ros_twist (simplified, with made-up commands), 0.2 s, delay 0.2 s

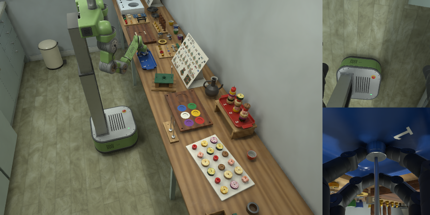R 427 211 884, 33 46 -82, -81 59 0, 19, tips 18 -17 146, 18 18 146, -18 6 142, -18 -6 142. L 95 750 934, 0 0 -100, 100 10 0, 126, tips 18 74 147, 18 -74 147, -18 -74 147, -18 74 147. Base. Camera 4 -1731 2141, 20 67 -71, 96 -29 0

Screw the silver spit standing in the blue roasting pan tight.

right_twist: {linear: {x: 0.003, y: -0.022, z: 0.004}, angular: {x: 0.00, y: -0.04, z: -2.00}}
right_gripper: {position: 0.005}
right_thumb: {thumb_x: 0.000, thumb_y: 0.000, thumb_z: 0.000}
right_index: {index_x: 0.000, index_y: 0.000, index_z: 0.000}
right_middle: {middle_x: 0.000, middle_y: 0.000, middle_z: 0.000}
right_ring: {ring_x: 0.000, ring_y: 0.000, ring_z: 0.000}
left_twist: {linear: {x: 0.000, y: 0.000, z: 0.000}, angular: {x: 0.00, y: 0.00, z: 0.00}}
left_gripper: {position: 0.126}
left_thumb: {thumb_x: 0.000, thumb_y: 0.000, thumb_z: 0.000}
left_index: {index_x: 0.000, index_y: 0.000, index_z: 0.000}
left_middle: {middle_x: 0.000, middle_y: 0.000, middle_z: 0.000}
left_ring: {ring_x: 0.000, ring_y: 0.000, ring_z: 0.000}
cmd_vel: {linear: {x: 0.000, y: 0.000}, angular: {z: 0.00}}
